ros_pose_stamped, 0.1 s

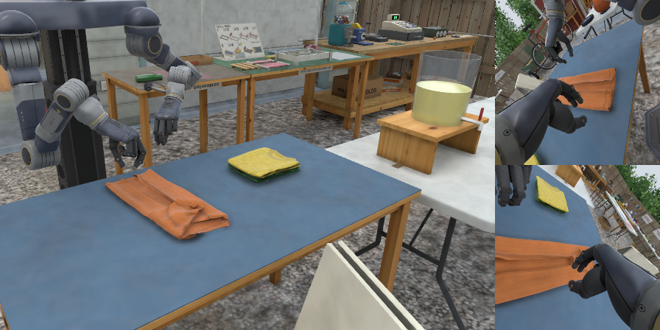R 444 -74 141, 9 4 -100, 61 79 8, 25, tips 15 27 124, 24 67 126, 6 67 126, -10 40 66, -21 39 60. L 304 128 119, 11 -14 -98, -61 77 -18, 25, tips 15 -27 124, 24 -67 125, 6 -67 125, -10 -40 66, -22 -40 59. Base. Camera 1480 -600 639, -66 63 -41, 68 73 3
right_pose: {position: {x: 0.4444, y: -0.0741, z: 0.1411}, orientation: {x: 0.321, y: 0.946, z: 0.032, w: 0.034}}
right_gripper: {position: 0.0247}
right_thumb: {thumb_x: 0.0147, thumb_y: 0.0272, thumb_z: 0.1242}
right_index: {index_x: 0.0235, index_y: 0.0667, index_z: 0.1257}
right_middle: {middle_x: 0.0062, middle_y: 0.0671, middle_z: 0.1255}
right_ring: {ring_x: -0.0100, ring_y: 0.0398, ring_z: 0.0664}
right_little: {little_x: -0.0210, little_y: 0.0387, little_z: 0.0596}
left_pose: {position: {x: 0.3042, y: 0.1281, z: 0.1193}, orientation: {x: -0.328, y: 0.940, z: -0.086, w: 0.027}}
left_gripper: {position: 0.0255}
left_thumb: {thumb_x: 0.0151, thumb_y: -0.0266, thumb_z: 0.1244}
left_index: {index_x: 0.0236, index_y: -0.0669, index_z: 0.1252}
left_middle: {middle_x: 0.0062, middle_y: -0.0672, middle_z: 0.1251}
left_ring: {ring_x: -0.0098, ring_y: -0.0403, ring_z: 0.0657}
left_little: {little_x: -0.0217, little_y: -0.0396, little_z: 0.0592}
base: {forward: 0.0000, left: 0.0000, turn_left: 0.000}

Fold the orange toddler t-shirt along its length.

right_pose: {position: {x: 0.4233, y: -0.1016, z: 0.1427}, orientation: {x: 0.359, y: 0.932, z: 0.035, w: 0.023}}
right_gripper: {position: 0.0252}
right_thumb: {thumb_x: 0.0148, thumb_y: 0.0266, thumb_z: 0.1242}
right_index: {index_x: 0.0235, index_y: 0.0663, index_z: 0.1257}
right_middle: {middle_x: 0.0062, middle_y: 0.0673, middle_z: 0.1255}
right_ring: {ring_x: -0.0101, ring_y: 0.0399, ring_z: 0.0655}
right_little: {little_x: -0.0207, little_y: 0.0386, little_z: 0.0597}
left_pose: {position: {x: 0.3026, y: 0.1371, z: 0.1209}, orientation: {x: -0.362, y: 0.928, z: -0.084, w: 0.032}}
left_gripper: {position: 0.0257}
left_thumb: {thumb_x: 0.0154, thumb_y: -0.0264, thumb_z: 0.1244}
left_index: {index_x: 0.0236, index_y: -0.0667, index_z: 0.1252}
left_middle: {middle_x: 0.0062, middle_y: -0.0669, middle_z: 0.1251}
left_ring: {ring_x: -0.0098, ring_y: -0.0403, ring_z: 0.0658}
left_little: {little_x: -0.0215, little_y: -0.0396, little_z: 0.0592}
base: {forward: 0.0001, left: 0.0000, turn_left: 0.000}
